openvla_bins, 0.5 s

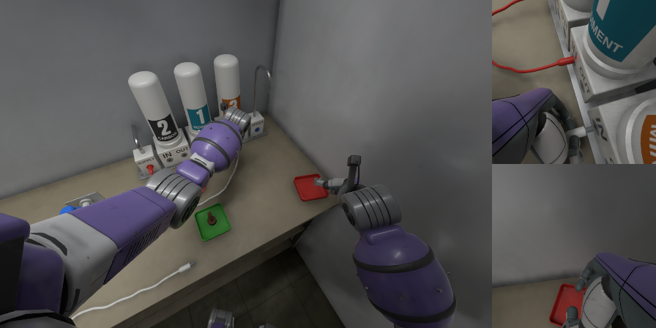R 227 48 545, -43 -8 90, 90 1 43, 15, tips 17 26 106, 17 68 108, 6 43 74, -10 40 66. L -44 -76 766, 33 -5 94, 67 -69 -27, 2, tips 18 -35 106, 19 -58 108, 6 -46 62, -10 -44 55. Base. Head 14 52. Camera 589, 0 -61 -79

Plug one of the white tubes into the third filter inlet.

128 128 128 128 128 128 41 128 128 128 128 128 128 128 128 128 128 128 128 125 123 131 128 128 128 1 128 128 128 128 128 128 128 128 128 128 128 128 128 128 128 128 128
